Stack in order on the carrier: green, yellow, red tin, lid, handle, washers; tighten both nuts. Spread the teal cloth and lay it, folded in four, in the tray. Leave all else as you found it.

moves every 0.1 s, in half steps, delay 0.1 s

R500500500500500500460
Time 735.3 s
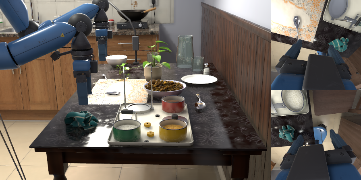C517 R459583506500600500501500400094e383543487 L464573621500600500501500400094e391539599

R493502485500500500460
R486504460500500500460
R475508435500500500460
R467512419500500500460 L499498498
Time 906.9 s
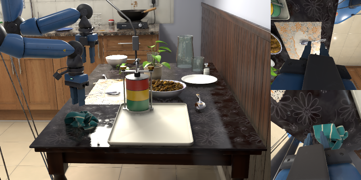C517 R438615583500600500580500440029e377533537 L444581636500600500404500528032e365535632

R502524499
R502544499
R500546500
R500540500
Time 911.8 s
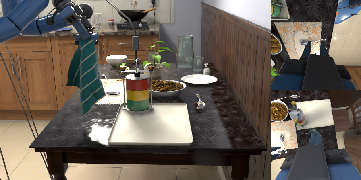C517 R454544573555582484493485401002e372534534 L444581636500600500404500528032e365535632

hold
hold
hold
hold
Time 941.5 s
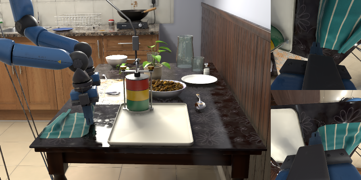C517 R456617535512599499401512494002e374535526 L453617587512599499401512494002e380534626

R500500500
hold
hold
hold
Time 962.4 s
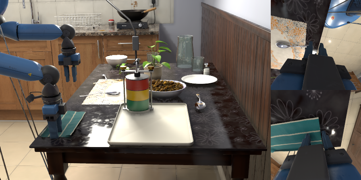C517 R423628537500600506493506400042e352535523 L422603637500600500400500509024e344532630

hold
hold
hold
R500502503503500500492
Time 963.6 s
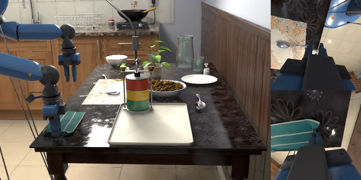C517 R424628538500600506493506400006e352535523 L422603637500600500400500509024e344532630

hold
hold
R500486503
R499468508500500500497
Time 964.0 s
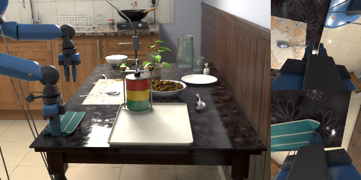C517 R424628538500600506493506400004e352535523 L422604637500600500400500509024e344532630

R501454517
R499448521
R501452520
R503464516
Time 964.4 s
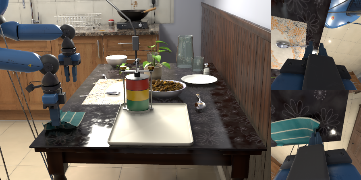C517 R424618541501600506493506400003e349534522 L422603636500600500400500509024e344532630

R502480509
R500492503
hold
hold
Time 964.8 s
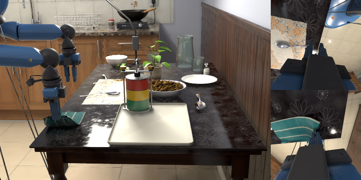C517 R424614543501600506493506400003e349534521 L422604636500600500400500509024e344532630

R511474504503490500500
R523446509508478501500
R531422513513470503500
R537410514514466504500
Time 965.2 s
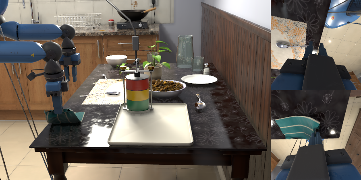C517 R427606544499599510504510401003e350534522 L422603636500600500400500509024e344532630

R543406514514462504500
R544406513514460501500
R545412507507458499500
R548422502501454494500
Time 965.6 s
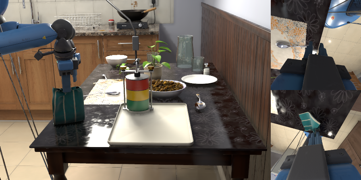C517 R436586547494598519532520407003e359535524 L422604636500600500400500509024e344532630

R549434496491448489500
R549444491482446484500
R551450487478446479500
R553454485479446478500
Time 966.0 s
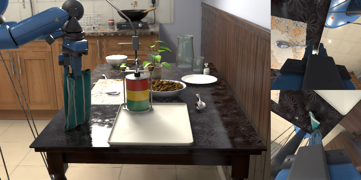C517 R447572546497600509567508426003e372535526 L422604636500600500400500509024e344532630

R554460484479446481500
R557464484479448481500
R560472485488454489500
R561480483496460498500
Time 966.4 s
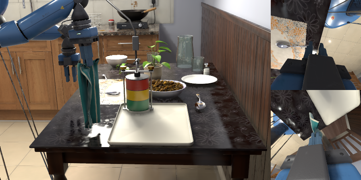C517 R459563543511599496590488458003e379534529 L422603636500600500400500509024e344532630

R566488482499464506500
R566494482501466507500
R560498485504472507500
R547500488502478506500
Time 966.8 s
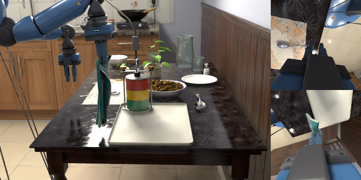C517 R474561539507600498598492483003e393530529 L422604636500600500400500509024e344532630

R525500493500486503500
hold
hold
R498498501
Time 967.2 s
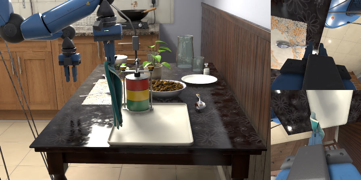C517 R478561538505600499600495492003e400527529 L422604636500600500400500509024e344532630

hold
hold
R500508500e500508500 L500508500e500510500
R500520500e500522500 L500522500e500522500
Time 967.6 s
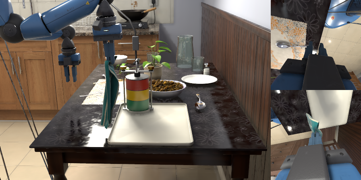C517 R478561538505600499600495492003e400527529 L422604636500600500400500509024e344532630

R500528500e500528500 L500526500e500528500
R500520500e500522500 L500518500e500522500
L500508500
hold
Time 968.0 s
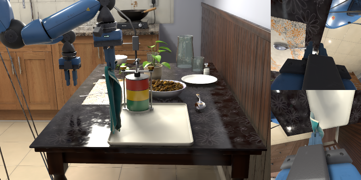C517 R478566538505600499600495492003e400532529 L422608636500600500400500509024e344537630

hold
hold
hold
hold
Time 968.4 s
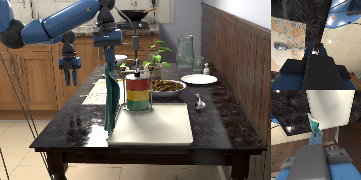C517 R478566538505600499600495492003e400532529 L422608636500600500400500509024e344537630

R523516497499500493500
R547534495499500483500
R565544494498500478500
R572548493498500476500
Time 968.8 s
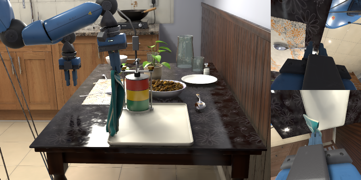C517 R485571537513599499599487491003e400532529 L422608637500600500400500509024e344537630

R575550493498500473500
R573550495498500473500
R573548495498500473500
R575548493498498473500
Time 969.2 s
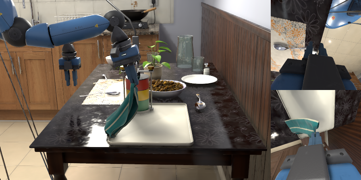C517 R501582536530595498595469492003e403530529 L422608636500600500400500509024e344537630

R573550492497498471500
R573550492497500471500
R573548492497500474500
R572544493498500476500
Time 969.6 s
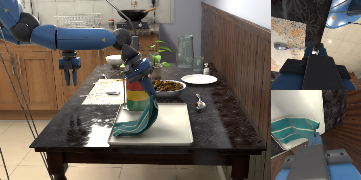C517 R517593534548587496587451493003e410527529 L422608636500600500400500509024e344537630

R557536494498500478500
R540526496499500483500
R520512499
R506502501
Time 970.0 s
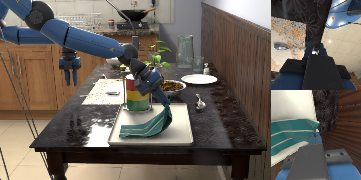C517 R529601533560580495580440494003e422518530 L423609637500600500400500509024e344537630

hold
hold
hold
hold
hold
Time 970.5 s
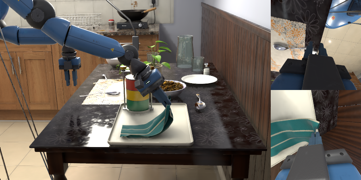C517 R529601534560580495579440494003e423516530 L422608636500600500400500509024e344537630

R473510504500500510500
R444520510502500519500
R425528512502498524500
R420530513502498524500
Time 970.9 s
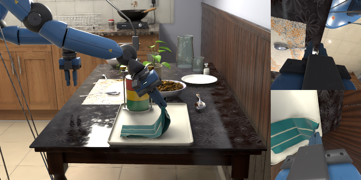C517 R523603535554584496584446493003e419520530 L423609637500600500400500509024e344537630

R428532510501498517500
R439532508499498508500
R451530506499500496500
R460530504500500484500
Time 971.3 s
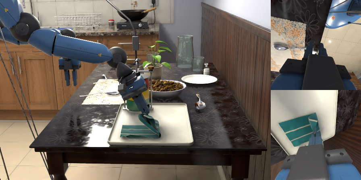C517 R507610537543590497590457494003e408527530 L422608636500600500400500509024e344537630

R463530502499500477500
R463530502498500476500
R463530502498500478500
R464530504498500478500
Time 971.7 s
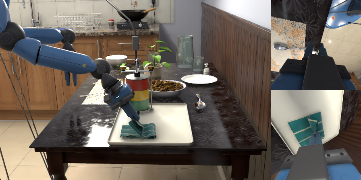C517 R499617537556583496583444494003e394534529 L422608636500600500400500509024e344537630

R467528504499500480500
R471524503499500483500
R483514501500500490500
hold
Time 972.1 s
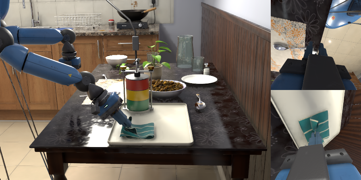C517 R491623538567574495574433495003e385537529 L422608637500600500400500509024e344537630

hold
hold
R500500500500500500519
hold
hold
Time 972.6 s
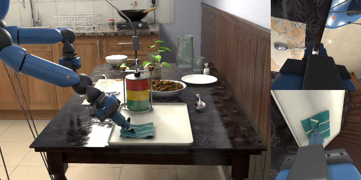C517 R491623538568573496573432495003e384537529 L422609636500600500400500509024e344537630

hold
R499498498
R486486499499500506500
R468470503501500514500
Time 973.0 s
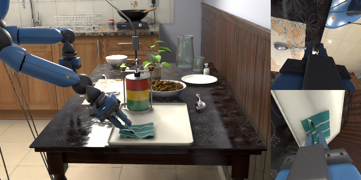C517 R491623538568573496573432495022e384537529 L422608636500600500400500509024e344537630

R460456502501500520500
R459444500501500523500
R458428499502500524500
R456412497503500529500
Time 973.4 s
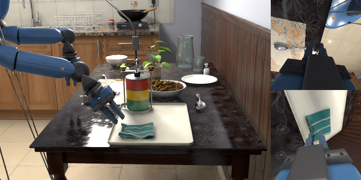C517 R483614538558582496581442495022e375539527 L422608636500600500400500509024e344537630

R455406495503500532500
R458408496503500532500
R465424495502500527500
R473442496501500520500
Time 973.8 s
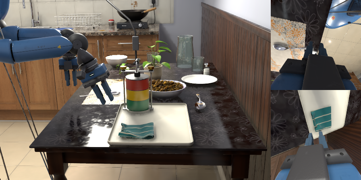C517 R473594537539592498592461494022e371540526 L422609636500600500400500509024e344537630

R485468497
R496488498501500504500
hold
hold
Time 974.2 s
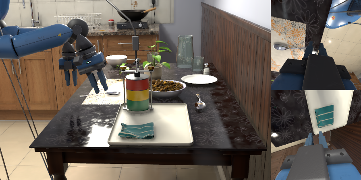C517 R469586537530595498595470494022e373540526 L422608637500600500400500509024e344537630

hold
hold
hold
hold
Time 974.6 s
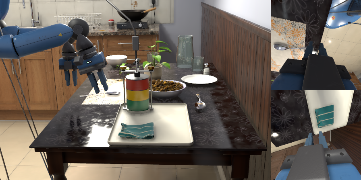C517 R469586537530595498595470494022e373540526 L422608636500600500400500509024e344537630

hold
hold
hold
hold
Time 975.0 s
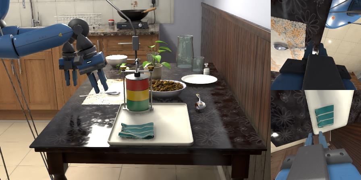C517 R469586537530595498595470494022e373539526 L422608636500600500400500509024e344537630

done
